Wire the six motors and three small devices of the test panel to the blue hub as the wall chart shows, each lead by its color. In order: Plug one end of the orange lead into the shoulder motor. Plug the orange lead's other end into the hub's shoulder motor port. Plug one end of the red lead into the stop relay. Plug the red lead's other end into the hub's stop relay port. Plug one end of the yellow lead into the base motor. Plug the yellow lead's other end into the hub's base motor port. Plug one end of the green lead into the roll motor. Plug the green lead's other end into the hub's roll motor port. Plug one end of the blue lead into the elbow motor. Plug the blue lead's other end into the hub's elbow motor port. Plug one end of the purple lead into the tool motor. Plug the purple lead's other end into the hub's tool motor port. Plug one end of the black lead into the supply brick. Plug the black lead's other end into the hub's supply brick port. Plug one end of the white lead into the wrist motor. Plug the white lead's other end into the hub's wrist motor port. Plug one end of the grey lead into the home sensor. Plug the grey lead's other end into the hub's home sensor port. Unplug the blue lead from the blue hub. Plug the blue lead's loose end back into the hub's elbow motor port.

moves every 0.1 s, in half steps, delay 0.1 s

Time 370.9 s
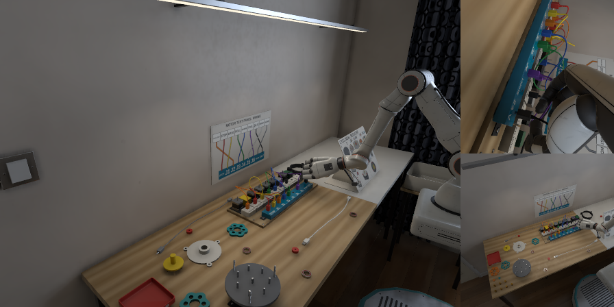C520 R601652597459551576411496454005t524548655i525586657m509563599r486557589l470555580e680522532

R501500501t501505500i501495500
Ri501495500
Rt500504500i501494500
R503500500t500503500i501494500
R503502500t500503500i501494500
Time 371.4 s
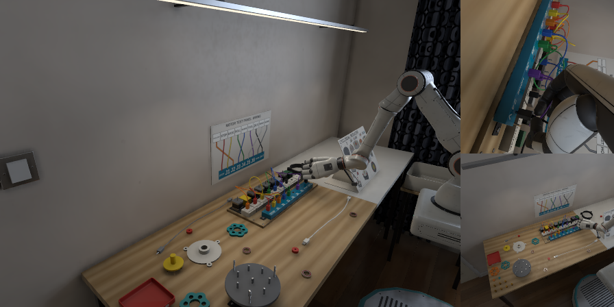C520 R601653597459551576411496454000t525554655i526579657m509562605r486557594l470555585e680523533

R503506500t500504500i500498499
R504510499t500503498i500496497
R506512497t501504498i501494497m500500498r500500498l500501498
R506514497m500500497r500500497l500501497
R506518497i501494498m500500496r500501496
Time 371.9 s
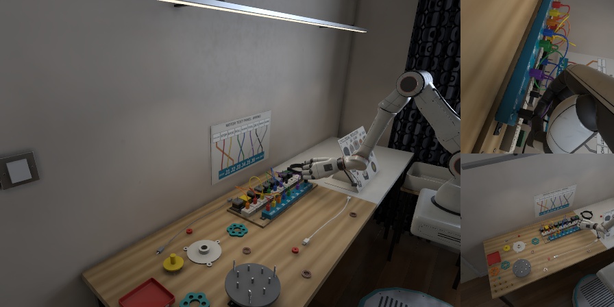C520 R601653597458550576411496454000t524555654i526577657m509562604r486557593l469556583e680524534

R506520497l501500498
R506520497
R506520497
R506524497
hold
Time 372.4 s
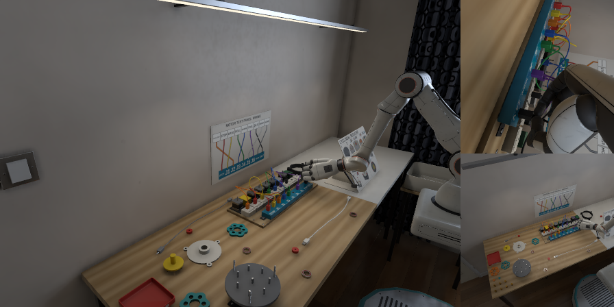C520 R601655597458549576411496454000t524555654i526577657m509562601r486558590l470556581e679525534

hold
hold
R507512498
R507502498t501500499i500499499
R507498496t500493500i499507499m500500502r500499502l500500502
R508496491t500488502i498513499m499500503r500500503
